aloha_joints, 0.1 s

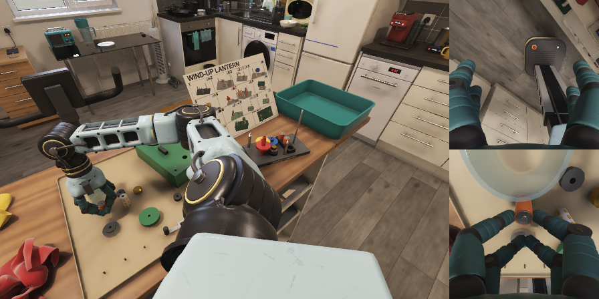R joints 48 68 -52 93 -96 93 -25, 447 -381 49, -11 11 -99, -71 -70 0, 17, tips 19 -17 131, 19 16 131, -19 7 131, -19 -4 131. L joints 126 68 -94 129 -61 103 -26, 329 227 281, 0 0 -100, 0 -100 0, 112, tips 19 66 131, 19 -66 131, -19 -66 131, -19 66 131. Torso joints 737. Base. Head -83 41. Camera 63 -84 565, 9 -75 -66, -99 -12 0
[2.191, 1.189, -1.645, 2.255, -1.067, 1.806, -0.452, 1.00, 0.019, 0.066, 0.131, 0.019, -0.066, 0.131, -0.019, -0.066, 0.131, -0.019, 0.066, 0.131, 0.845, 1.192, -0.903, 1.626, -1.680, 1.623, -0.428, 0.15, 0.019, -0.017, 0.131, 0.019, 0.016, 0.131, -0.019, 0.007, 0.131, -0.019, -0.004, 0.131, 0.737, 0.000, 0.000, 0.000, -1.449, 0.718]

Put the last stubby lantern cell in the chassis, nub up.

[2.192, 1.190, -1.644, 2.256, -1.067, 1.806, -0.452, 1.00, 0.019, 0.066, 0.131, 0.019, -0.066, 0.131, -0.019, -0.066, 0.131, -0.019, 0.066, 0.131, 0.885, 1.230, -0.870, 1.665, -1.639, 1.691, -0.415, 0.02, 0.019, -0.006, 0.127, 0.019, 0.000, 0.125, -0.019, -0.007, 0.123, -0.019, 0.012, 0.122, 0.737, 0.000, 0.000, 0.000, -1.449, 0.718]
